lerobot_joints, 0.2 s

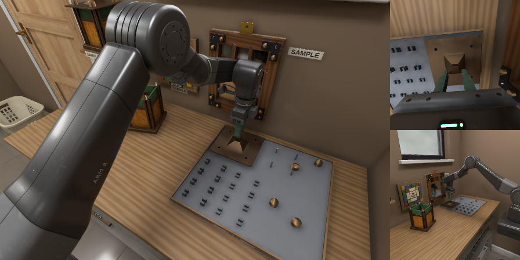R joints 3 67 44 0 69 -92, 752 -99 97, 0 0 -100, 100 -1 0, 33. Torso joints 521. Base. Camera 187 -252 596, 64 40 -66, 51 -86 -3
{"j1.pos": 2.7, "j2.pos": 66.7, "j3.pos": 44.2, "j4.pos": 0.0, "j5.pos": 68.8, "j6.pos": -92.1, "grip.pos": 30, "t1.pos": 521.4, "forward.pos": 0.0, "left.pos": 0.0, "turn_left.pos": 0.0}

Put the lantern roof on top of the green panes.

{"j1.pos": 2.8, "j2.pos": 67.3, "j3.pos": 44.2, "j4.pos": 0.0, "j5.pos": 68.3, "j6.pos": -92.1, "grip.pos": 30, "t1.pos": 521.4, "forward.pos": 0.0, "left.pos": 0.1, "turn_left.pos": 0.0}
